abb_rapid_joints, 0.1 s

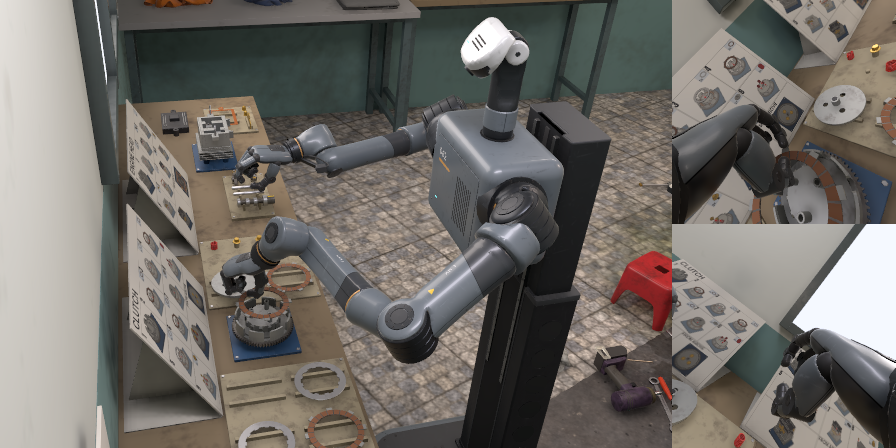R joints -31 54 9 129 19 -14 35, 513 -372 201, 65 12 -75, 74 11 66, 14, tips 17 26 108, 26 67 109, 6 44 75, -13 40 67. L joints 55 32 -69 102 34 -65 52, 566 -73 97, 0 1 -100, -85 52 0, 5, tips 17 -30 108, 25 -58 109, 6 -45 64, -14 -43 57. Torso joints 708. Base. Camera 731 1221 1154, -23 -80 -55, -97 25 4
T_ROB_R: MoveAbsJ [-31.5,54.4,8.9,129.3,19.2,-14.3,35.1], vmax, fine, tool0;
T_ROB_R: g_MoveTo 13.7;
T_ROB_R: Set_thumb [17.0,25.6,107.6];
T_ROB_R: Set_index [25.8,67.5,108.8];
T_ROB_R: Set_middle [5.6,44.2,74.7];
T_ROB_R: Set_ring [-13.1,40.2,66.7];
T_ROB_L: MoveAbsJ [55.3,31.6,-68.6,101.7,33.7,-64.7,52.1], vmax, fine, tool0;
T_ROB_L: g_MoveTo 4.5;
T_ROB_L: Set_thumb [16.6,-30.4,108.1];
T_ROB_L: Set_index [24.9,-57.9,109.4];
T_ROB_L: Set_middle [5.6,-44.9,63.8];
T_ROB_L: Set_ring [-13.6,-42.9,56.5];
Set_torso [708.4];
Set_base [0.0,0.0,0.0];

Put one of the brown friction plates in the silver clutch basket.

T_ROB_R: MoveAbsJ [-31.5,54.4,8.9,129.3,19.3,-14.3,35.1], vmax, fine, tool0;
T_ROB_R: g_MoveTo 14.1;
T_ROB_R: Set_thumb [16.9,25.5,107.6];
T_ROB_R: Set_index [25.8,67.7,109.3];
T_ROB_R: Set_middle [5.6,44.2,74.8];
T_ROB_R: Set_ring [-13.1,40.2,66.6];
T_ROB_L: MoveAbsJ [55.3,30.8,-69.0,101.1,33.2,-64.4,52.3], vmax, fine, tool0;
T_ROB_L: g_MoveTo 0.0;
T_ROB_L: Set_thumb [18.2,-37.4,105.4];
T_ROB_L: Set_index [25.0,-51.5,106.1];
T_ROB_L: Set_middle [5.6,-45.0,63.8];
T_ROB_L: Set_ring [-13.5,-43.0,56.4];
